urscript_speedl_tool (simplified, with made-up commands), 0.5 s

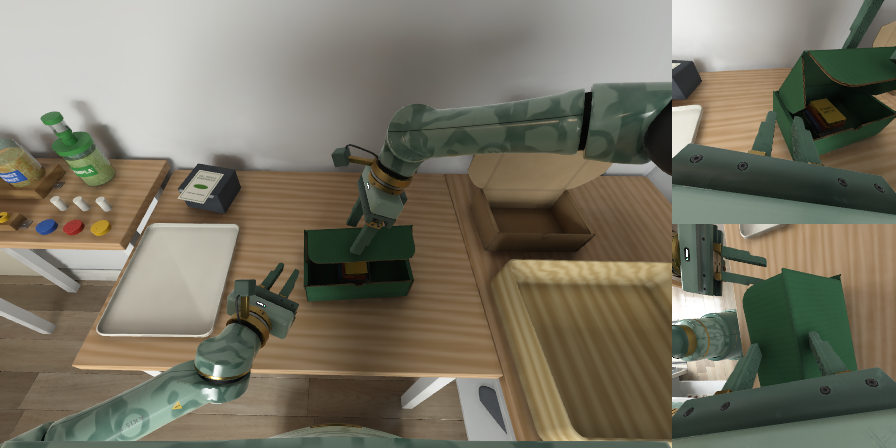R 37 457 338, -37 91 -18, -7 17 98, 64. L -98 527 292, 30 33 90, 92 15 -36, 22. Base. Head 0 52. Camera 654, 0 78 62, 100 0 0

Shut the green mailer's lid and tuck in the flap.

right: speedl(in_tool([0.000, 0.000, 0.000, 0.00, 0.00, 0.00]), a=5)
right: rq_move(107)
left: speedl(in_tool([0.004, -0.020, 0.011, -0.42, -0.24, 0.35]), a=5)
left: rq_move(100)
set_base([0.000, 0.000, 0.000])
set_head([0.00, 0.00])
